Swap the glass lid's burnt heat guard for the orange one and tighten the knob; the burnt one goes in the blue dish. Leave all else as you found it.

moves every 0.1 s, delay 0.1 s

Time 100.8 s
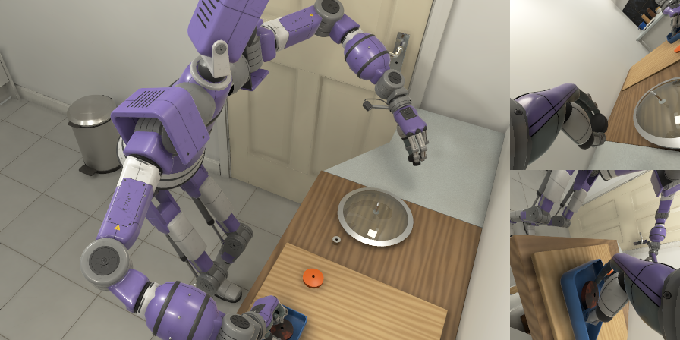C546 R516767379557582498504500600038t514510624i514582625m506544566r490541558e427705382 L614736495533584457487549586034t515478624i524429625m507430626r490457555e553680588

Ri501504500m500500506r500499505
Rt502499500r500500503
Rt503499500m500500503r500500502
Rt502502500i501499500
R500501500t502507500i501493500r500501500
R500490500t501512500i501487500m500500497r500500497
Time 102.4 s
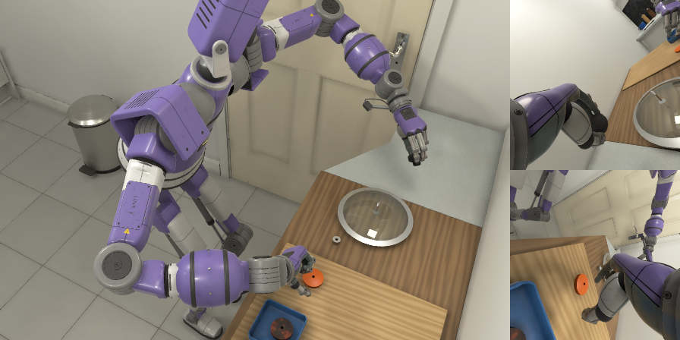C546 R534756408556583493512500599038t515511624i515583626m506544574r490540566e433708381 L614736495533584457487549586034t515478624i524429625m507430626r490457555e553680588

R509518516500502500500
R503515506
R500506502
hold
hold
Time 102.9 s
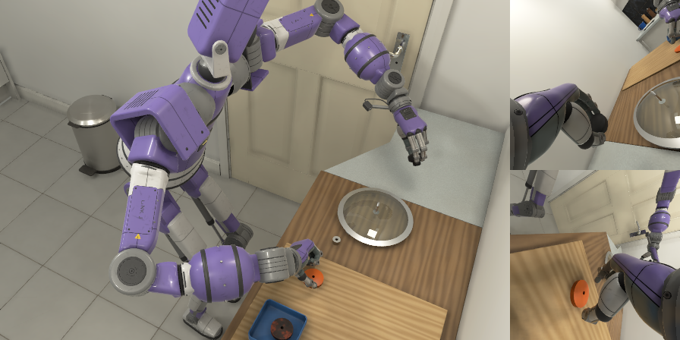C546 R538762414556583492515500599038t515511624i515583626m506544574r490540566e439714383 L614736495533584457487549586034t515478624i524429625m507430626r490457555e553680588

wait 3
R499508500t500496500i500504500
R499515501
R499517501t500496500
R499513500
R500508500
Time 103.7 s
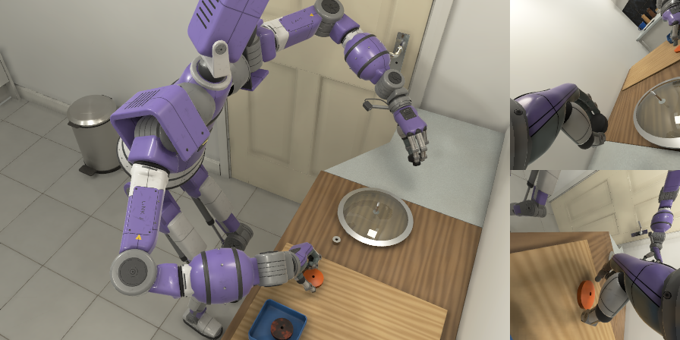C546 R537767415556583492515500599043t515507624i515587626m506544574r490540566e438716384 L614736495533584457487549586034t515478624i524429625m507430626r490457555e553680588

hold
R500502500
hold
Rt501504500i501498500
Rt501506500i501496500
hold
Rt501505500i500495500
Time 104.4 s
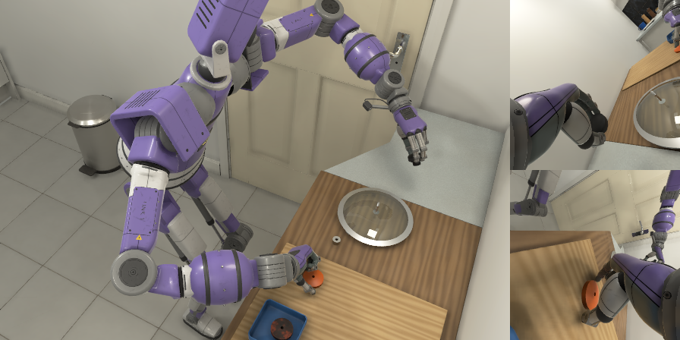C546 R537768415556582492515500599043t514508624i515587625m506544574r490540566e438717385 L614736495533584457487549586034t515478624i524429625m507430626r490457555e553680588

Rt501505500
Ri500495500
Ri501495500
Rt502504500i501495500
Rt502504500i501495500
Ri501495500
Rt502504500i501495500
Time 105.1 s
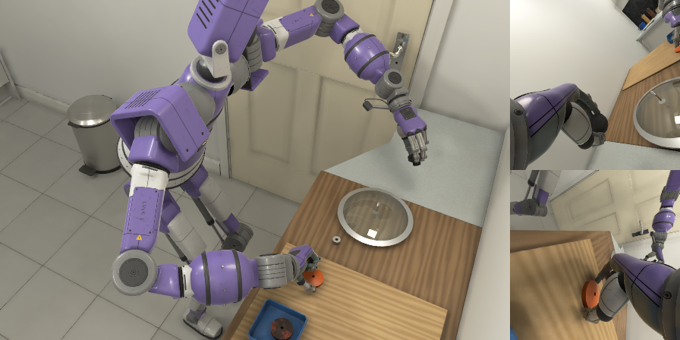C546 R537768415556582492515500599034t513513624i514581625m506544574r490540566e438717385 L614736495533584457487549586034t515478624i524429625m507430626r490457555e553680588

Rt502504500i501495500 Lt501482496m499508497
Ri501495500
Rt502502500i501497500
Rt502508499i502492499m500500498r500500498
Rt502513499i502486499m500500497r500500497
R500499500t502514498i502485498m500500497
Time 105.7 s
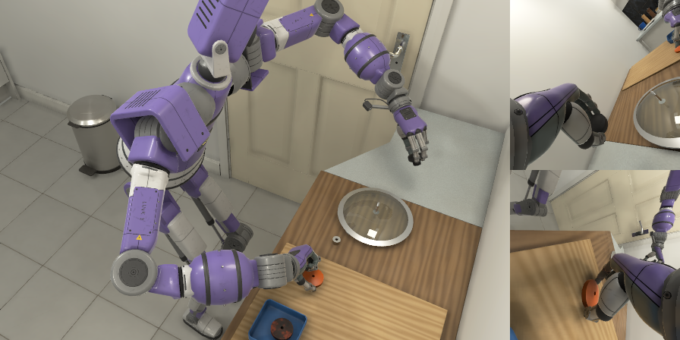C546 R537768415556582492515500599032t514515624i514580625m506544574r490540566e438717385 L614736495533584457487549586034t515478624i523430625m506430625r490457555e553680588

R501487501500497500500t502515498i502484498m500500497r500500497
R504473503499494500500m500500497r500500497
R514465513499491500500m500500497
R524468524500489500500m500500497r500500497
R532479533500489500500
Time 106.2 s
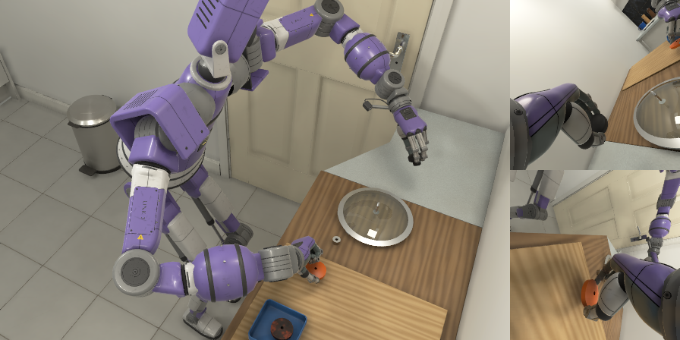C546 R540759417557582496507500600030t515516624i515578625m506544569r490540561e442715384 L614736495533584457487549586034t515478624i523430625m506430625r490457555e553680588

R535489536500490500500m500500497r500501497
R536493538500491500500
R536494539500491500500m500500497r500501498
R537494540500491500500 Lt500482496m501508498
R538494539500491500500
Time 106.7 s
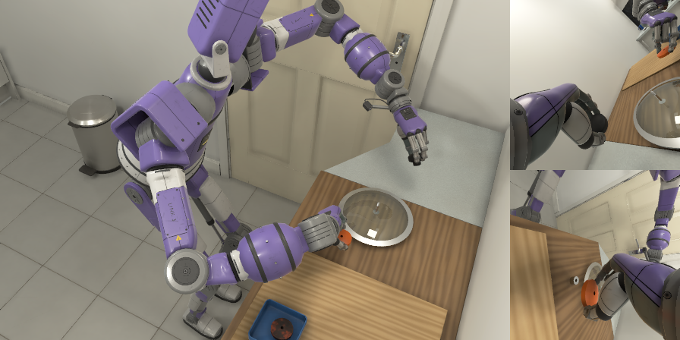C546 R558752437556582507488500599030t515516624i515578625m506544565r490541557e468721390 L614736495533584457487549586034t515478624i523430625m506430625r490457555e553680588

R538495539500491500500m500501499r500501499
R537497539500491500500
R535500538500491500500
R533502535500492499500
R526502528500494499500
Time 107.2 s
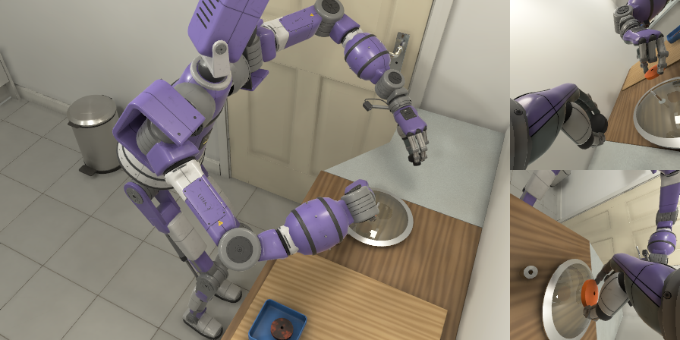C546 R578750458554583517471499596030t515516624i515578625m506545563r490543556e495720405 L614736495533584457487549586034t514478624i523430625m507430626r490457555e553680588

R518502519500496499500
R509502509
hold
hold
hold
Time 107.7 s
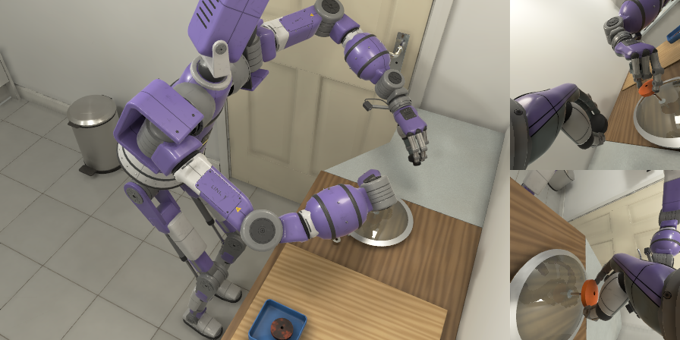C546 R586751467553582520465500594030t515516624i515578625m506545563r490543556e504718414 L614736495533584457487549586034t514478624i523430625m507430626r490457555e553680588

hold
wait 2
R500501500
R501503500
R502504500 Lt502482496
R501505500
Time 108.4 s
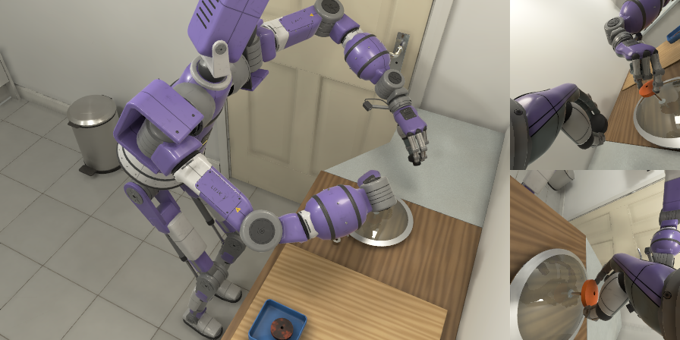C546 R587752467553582520465500594030t515516624i515578625m506545563r490543556e504718414 L614736495533584457487549586034t514478624i523430625m507430626r490457555e553680588

R500506500
R500506500
R500505500
R500505500
R500506500
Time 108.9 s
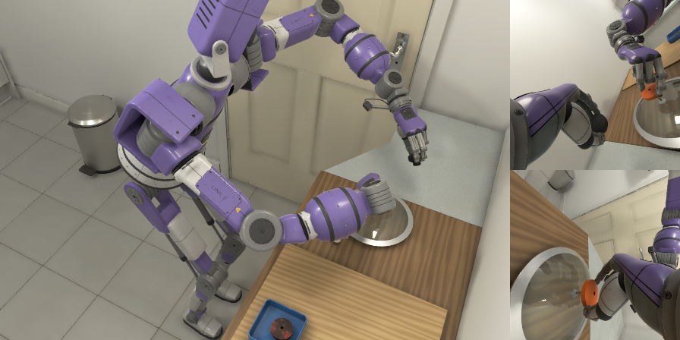C546 R587755467553582520465500594030t515516624i515578625m506545563r490543556e504719415 L614736495533584457487549586034t514478624i523430625m507430626r490457555e553680588

R500506500
R500506500
R500506500
R500506500
R500506500
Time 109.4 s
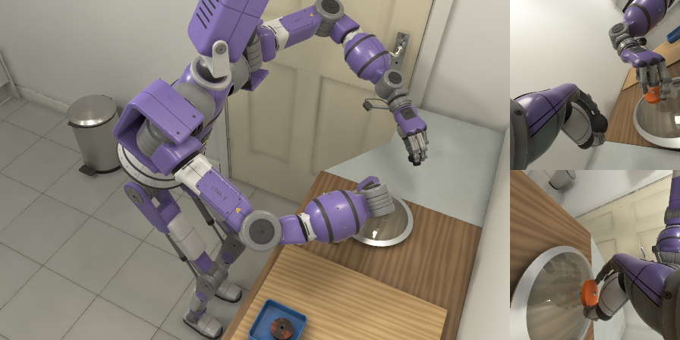C546 R587758467553582520465500594030t515516624i515578625m506545563r490543556e503720416 L614736495533584457487549586034t514478624i523430625m507430626r490457555e553680588

R500505500
R500505500
R500506500 Lt503482496m499509497
R500506500
R500506500
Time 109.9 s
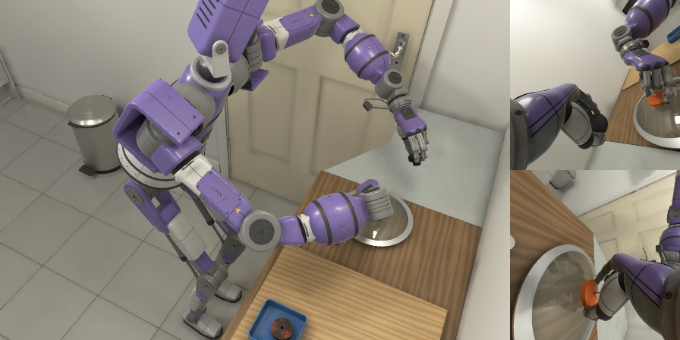C546 R587761467553582520465500594030t515516624i515578625m506545563r490543556e503721417 L614736495533584457487549586034t515478624i523430625m506430626r490457555e553680588

R500506500
R500506500
hold
R500500500
hold
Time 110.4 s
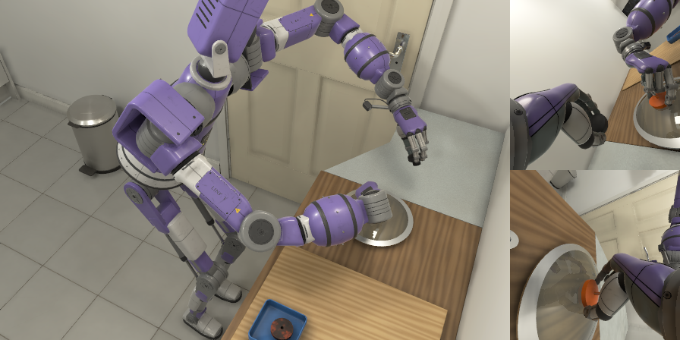C546 R587763467553582520465499594030t514516624i515578625m506545563r490543556e503722417 L614736495533584457487549586034t516478624i523430625m506430625r490457555e553680588

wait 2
R500500500
Lt500482496m500508498
Rt500508499i500493499
Rt499500500i500499500
Rt500499500i500501500
Rt500498500i500502500
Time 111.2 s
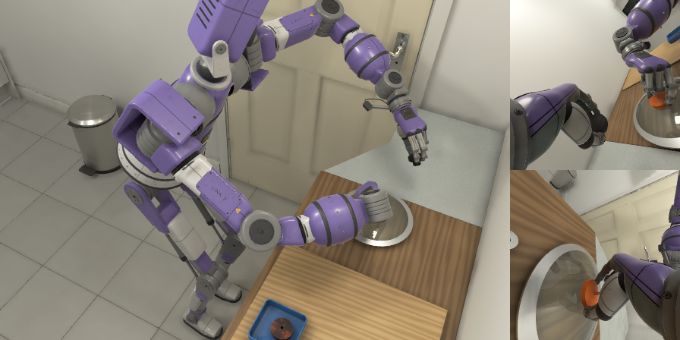C546 R587763467553582520465500594031t514515624i515579625m506545563r490543556e503722417 L614736495533584457487549586034t515478624i523430625m506430626r490457555e553680588

Rt500498500i500502500
Rt500498500i500503500
Rt500497500
Ri500502500m500499504r500499504
Rt501498500m500498507r500499505
Rm500498508r500499505
Rm500500506r500499506
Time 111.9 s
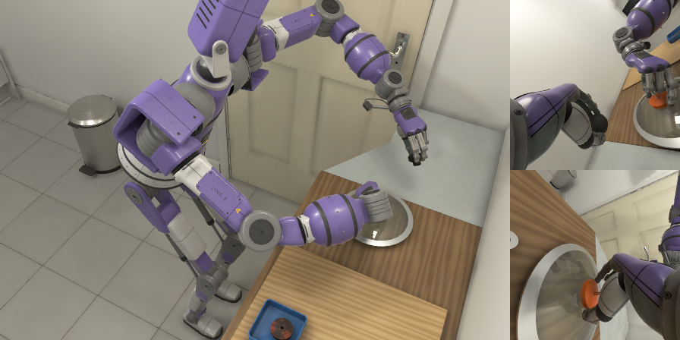C546 R587763467553582520465500594037t514511624i515583625m506543568r490541560e503722417 L614736495533584457487549586034t515478624i523430625m506430626r490457555e553680588

Rm500501504r500499505
R500493500m500501503r500499504
R500480500
R494474495
R483478488
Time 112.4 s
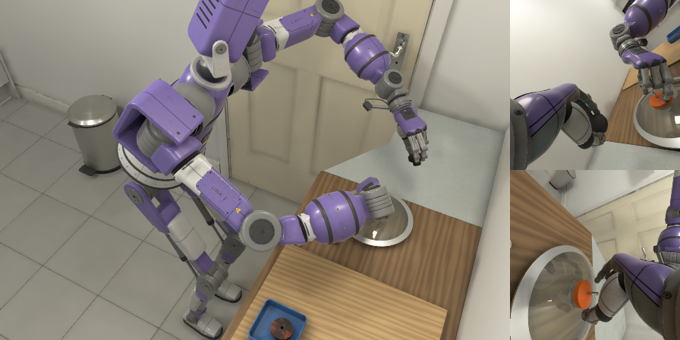C546 R587757467553582520465500594038t515510624i515583625m506544574r490540566e503721416 L614736495533584457487549586034t515478624i523430625m506430626r490457555e553680588

R472488481
R464498476
R460505473
R459507473
R461510474
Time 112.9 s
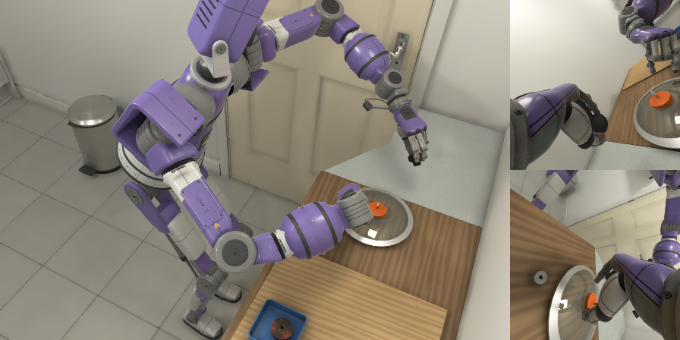C546 R570754455554582520465500594038t515510624i515583625m506544574r490540566e490722402 L614736495533584457487549586034t515478624i523430625m506430626r490457555e553680588

R464514475
R472519481
R485521490
R495517497500499500500
R500508500
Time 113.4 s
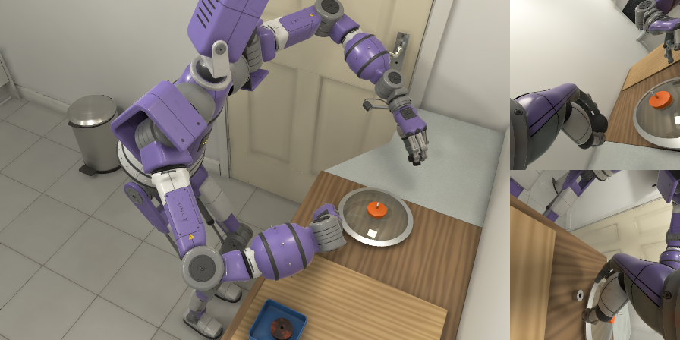C546 R555763446554582520465500594038t515510624i515583625m506544574r490540566e472725394 L614736495533584457487549586034t515478624i523430625m506430626r490457555e553680588

hold
hold
R500500500
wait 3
R501507499t500506500i500494500
R502514498t500511500i500489500
R501516498t500504500i500497500
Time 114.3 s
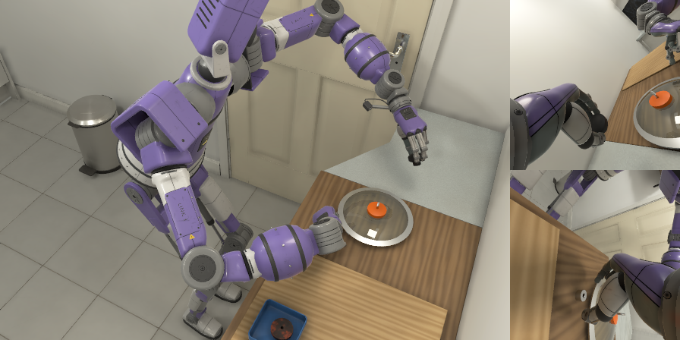C546 R556765446554582520464500593037t515511624i515582625m506544574r490540566e472726395 L614736495533584457487549586034t515478624i523430625m506430626r490457555e553680588

R500513499t500508499i501493499m500500498r500500498
R500508500t500501500i500496500m500500501r500500501
R500503500t500503500m500500501r500500501
Rt500499500i500501500m500500501
Rt500506499i500494499m500500499r500500499
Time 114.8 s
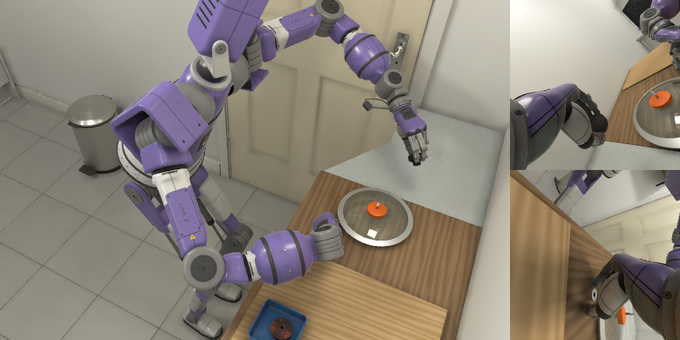C546 R556770445554582520464500593023t515520624i515573625m506543574r490540566e472728396 L614736495533584457487549586034t515478624i523430625m506430626r490457555e553680588

Rt501509499i501491499m500500497r500500497
Rt501511498i501488498m500500497
Rt500510498i501490498m500500497r500500497
Rt500505499i500495499m500500497r500500497
Rt500502500i500499500m500500497
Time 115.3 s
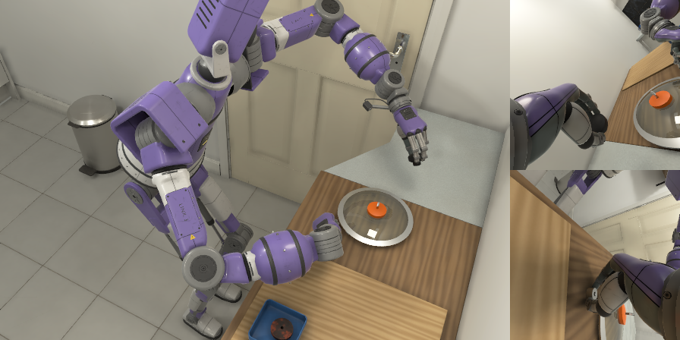C546 R556770445553582520464500593009t516530622i516563624m506543570r490540563e472728396 L614736495533584457487549586034t515478624i523430625m506430626r490457555e553680588

Rt500502500i500498500m500500497r500500497
R500498500t500503500i500497500m500500497r500500497
R501488500t500504500i500496500m500500497
R503476501t500505500i500495499m500500497r500501498 Lt500482496m501509497
R509467506t501506499i501494498r500501498
